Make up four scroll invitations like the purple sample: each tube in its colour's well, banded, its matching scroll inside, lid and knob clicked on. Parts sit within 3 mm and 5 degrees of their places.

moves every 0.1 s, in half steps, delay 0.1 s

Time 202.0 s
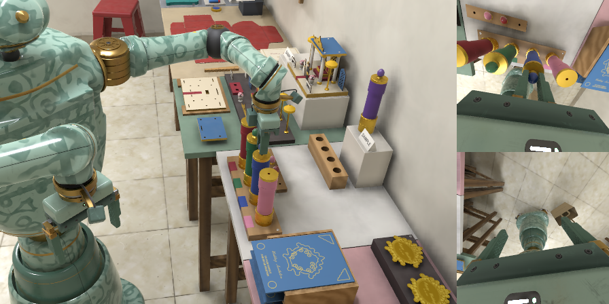C538 R443666395499600500433500426110e379607362 L531682492500600500517500401019e500636557

L498516499
L498524501
hold
hold
L500504500
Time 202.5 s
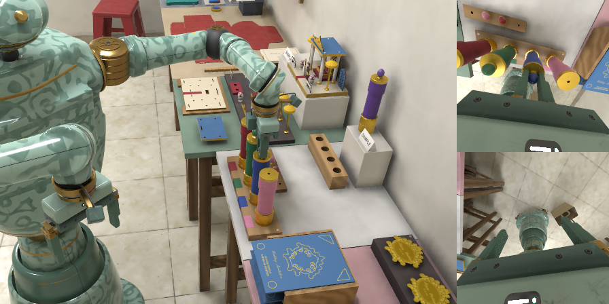C538 R443666395500600501433500426110e379607362 L531685492501600500517500401019e500636557

L499498502
hold
hold
hold
hold
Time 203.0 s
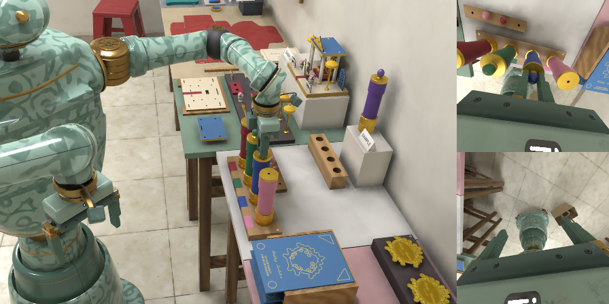C538 R443666395499600500433500426110e379607362 L531684492501600500517500401019e500636557

L500500500
hold
L500504500
L499508502
L499512502
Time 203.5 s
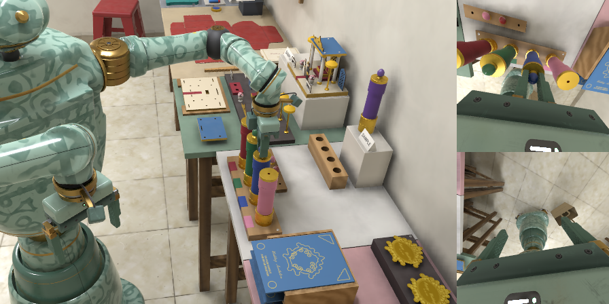C538 R443665395500600500433500426110e379607362 L531685492501600500517500401019e500636557

L499518502
L499522502
L499524502
hold
hold
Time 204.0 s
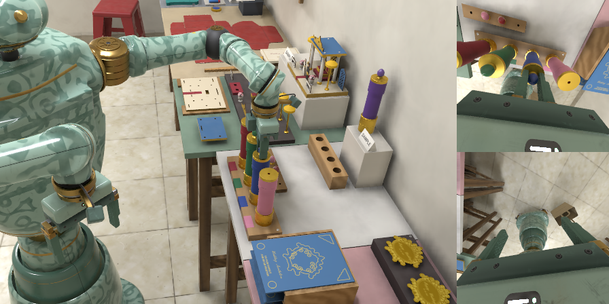C538 R442666395500600500433500426110e379607362 L531686492502600500517500401019e500637557

L499512502
L499502502
L499500502
L500500500
hold
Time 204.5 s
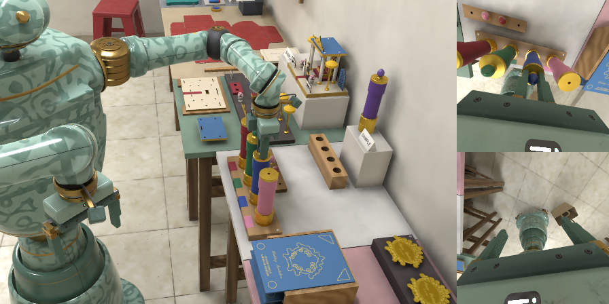C538 R443666395499600500433500426110e379607362 L531686493501600500517500401019e500637557

hold
L499500502500500500513
hold
hold
hold
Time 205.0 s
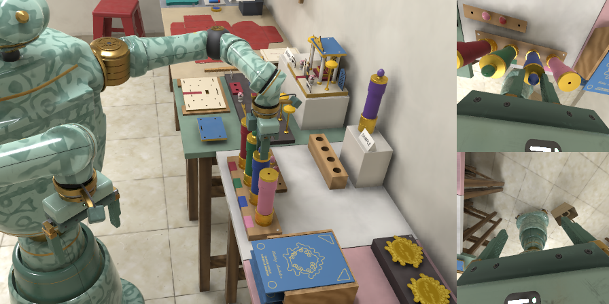C538 R443665395500600500433500426110e379607362 L531686493501600500517500401032e500637557

L500498500
L498480499
L500456500
L502438507
L506434516
L514448533
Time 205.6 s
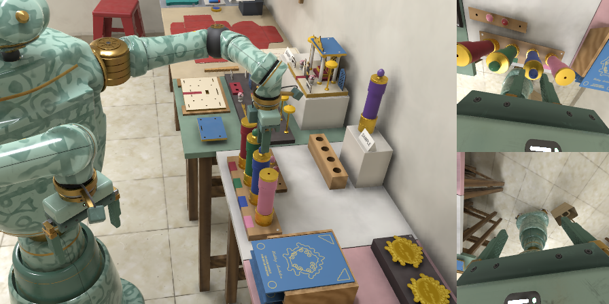C538 R443666395499600500433500426110e379607362 L532678493501600500517500401032e500635557

L521468545
L525498554
L526522557
L526552557
L526572557
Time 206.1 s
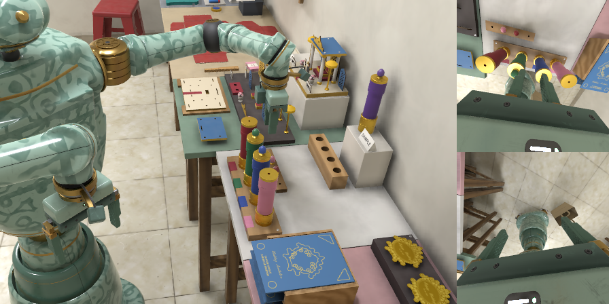C538 R443666395500600500433500426110e379607362 L537673504501600500517500401032e497634562

L525584554
L523588552
L524592550
L523592547
L520594543
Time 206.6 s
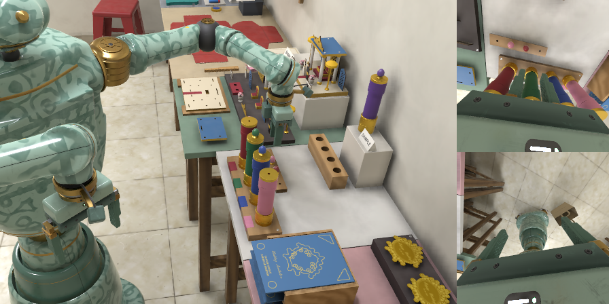C538 R443665395500600500433500426110e379607362 L543694518500600500517500401032e492636569

L515592535
L509582521
L504564507
L500542500
L498522499
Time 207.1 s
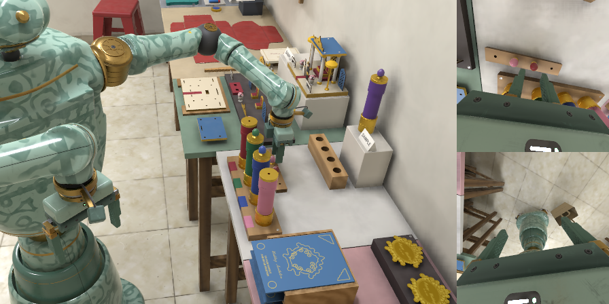C538 R443666395500600500433500426110e379607362 L547716526501600500517500401032e493640568

L498508499
hold
hold
hold
hold
L501516498499500502500
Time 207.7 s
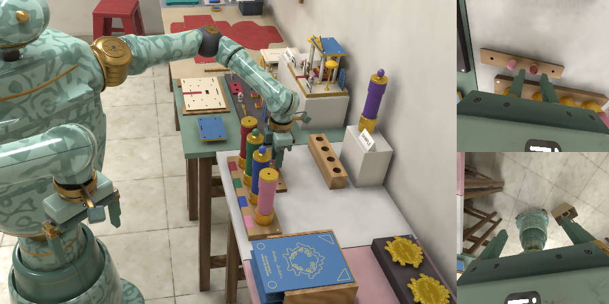C538 R443666395499600500433500426110e379607362 L547719526501600500517500401032e493640568

L503532497499500504500
L501540496
L501538498e507506488
L500524500
L500510500
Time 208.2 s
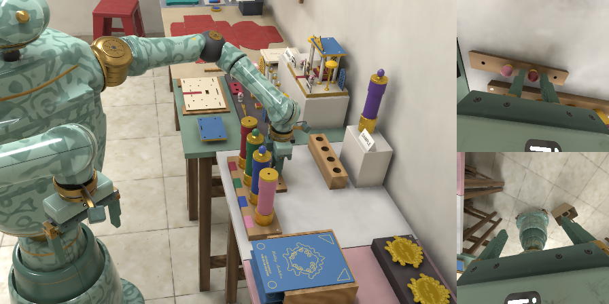C538 R443665395499600500433500426110e379607362 L547728525499600500517500401032e495643565

hold
hold
hold
L500500500500500500477
hold
hold
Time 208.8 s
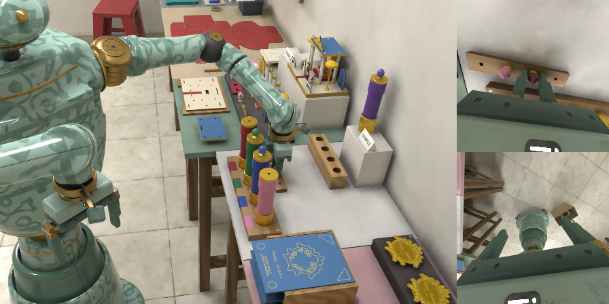C538 R443666395499600500433500426110e379607362 L547729525499600500517500401019e495643564

hold
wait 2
L498472501
L498442501
L500412500
L498394501
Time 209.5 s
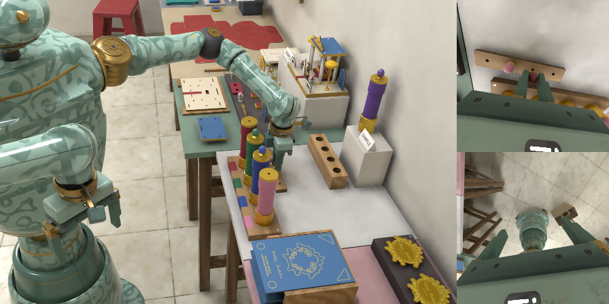C538 R443666395499600500433500426110e379607362 L547721525500600500517500401019e494641566

L493386502
L486386505
L480390507
L473394509
L453410514
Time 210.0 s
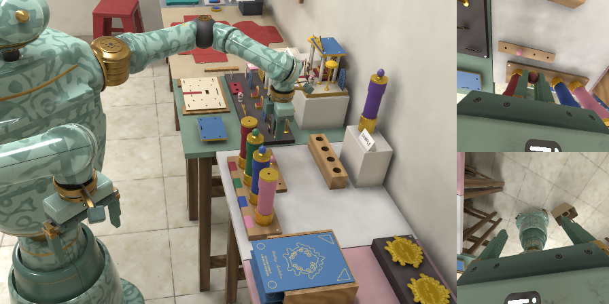C538 R443666395499600500433500426110e379607362 L544692526500600499517499401019e489635572

L433430519
L423450523
L426468522e455492538
L442496518e464498528
L458518511
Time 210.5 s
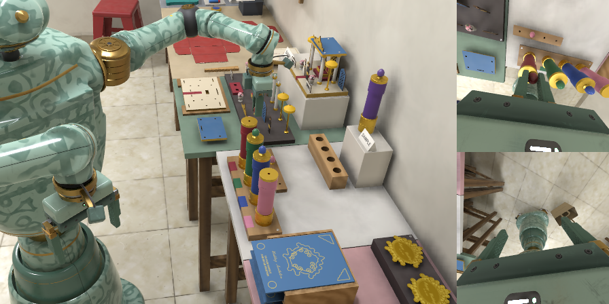C538 R443666395499600501433500426110e379607362 L528678531500600500517500401019e479631582

L478522506
L491514502
hold
L500502500
hold
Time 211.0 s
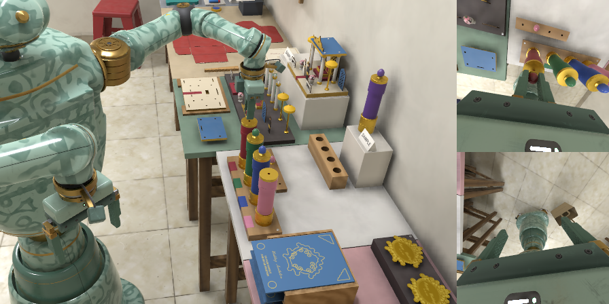C538 R443666395499600500433500426110e379607362 L524681532499600500517500401019e475631585

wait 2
L500504500
L502508499502500501500
L502510499
L501510498
L500516500
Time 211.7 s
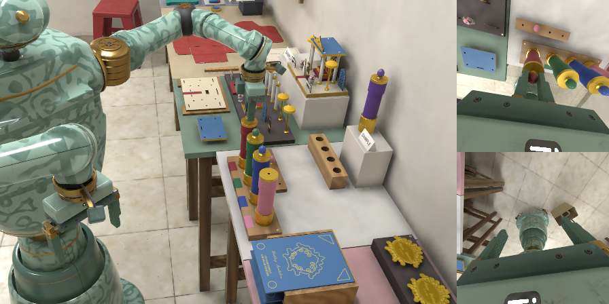C538 R443666395499600500433500426110e379607362 L524683532499600501517501401019e476631584

L499520502
L498516501
hold
L501508502
L501502502
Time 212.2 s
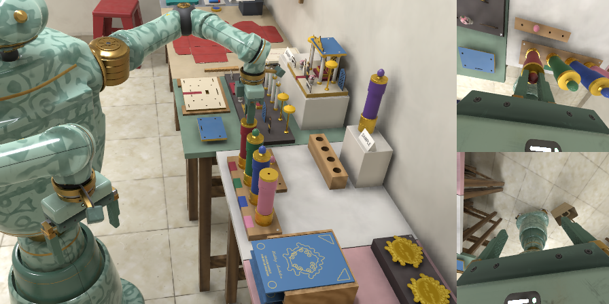C538 R442666395500600501433500426110e379607362 L524685532500600500517500401019e475631584

hold
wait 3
L500500500500500500500
hold
hold
hold
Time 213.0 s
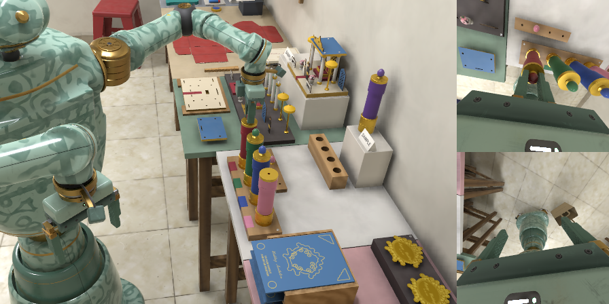C538 R443666395499600500433500426110e379607362 L524685532499600500517500401019e475631584

L500500500500500500513
hold
L499498502
L498478501
L498454499
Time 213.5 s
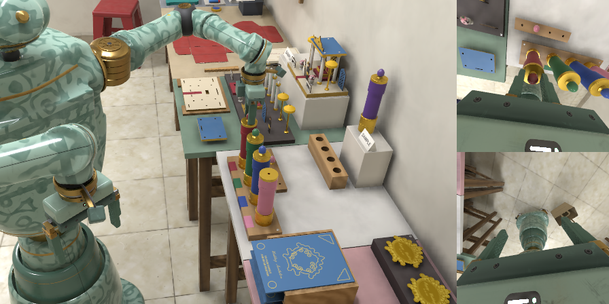C538 R443666395499600500433500426110e379607362 L524684532499600500517501401032e476631584

L508440502
L523438506
L540454513
L554478516
L557508517
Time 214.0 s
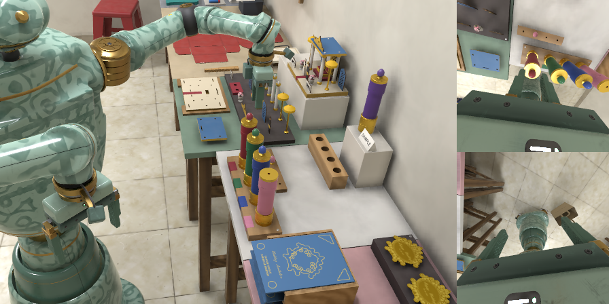C538 R443666395500600500433500426110e379607362 L530671534499600500517500401032e478630582

L552536516501500498500
L538568512
L527594509
L519608507
L517614505
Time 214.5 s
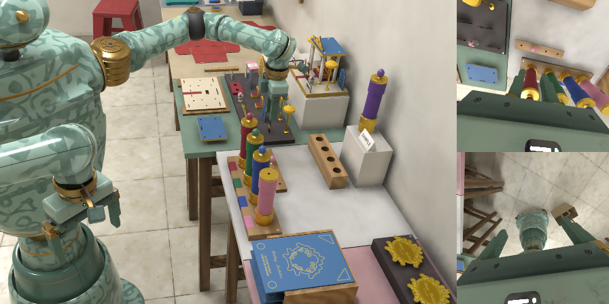C538 R443666395500600500433500426110e379607362 L541686537499600500517500401032e483632579

L517616505
L515614504
L509598505
L503578503
L499552502
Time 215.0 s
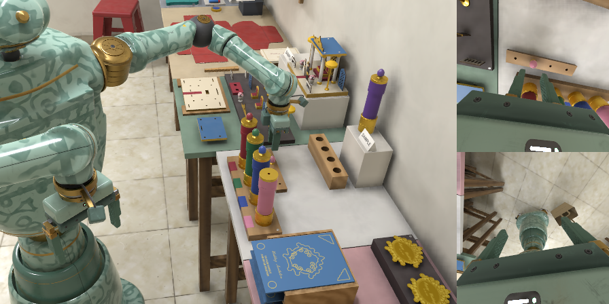C538 R443666395500600500433500426110e379607362 L545714538499600500517500401032e487636574

L499526502
L498510499
hold
hold
hold
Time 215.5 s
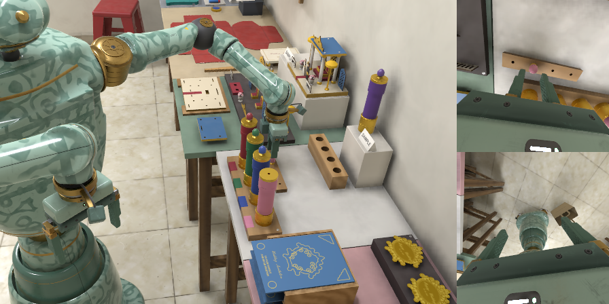C538 R443666395499600500433500426110e379607362 L545719538500600500517500401032e488637573

hold
L504514501
L506530502498500499500
L504538501
L499536502
L500522500
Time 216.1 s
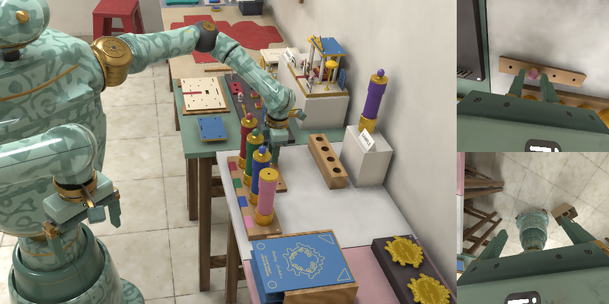C538 R443666395499600500433500426110e379607362 L545726538500600499517500401032e490639572

L500510500
hold
hold
hold
L499500502500500500477
hold
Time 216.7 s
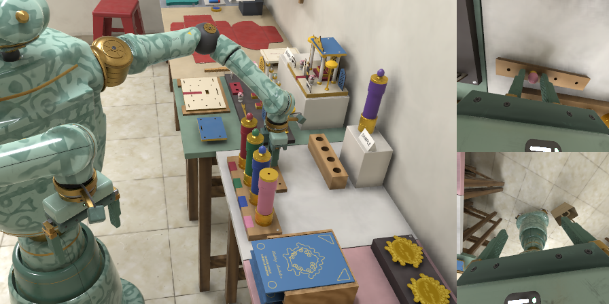C538 R443666395499600500433500426110e379607362 L545728538500600499517499401032e490640571

L498500499
hold
hold
hold
L500474500
L500448500
